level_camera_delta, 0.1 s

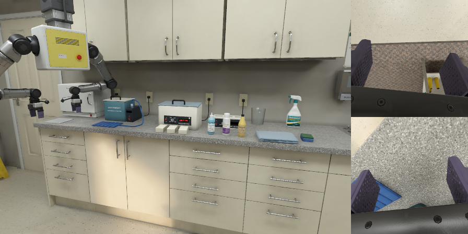R -872 329 1782, 0 100 0, -69 0 73, 94. L -1068 329 1553, 0 100 0, 88 0 -48, 94. Base. Camera 459, 0 21 98, 100 0 0

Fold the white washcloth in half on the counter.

R500500500 L499500500 B537516434
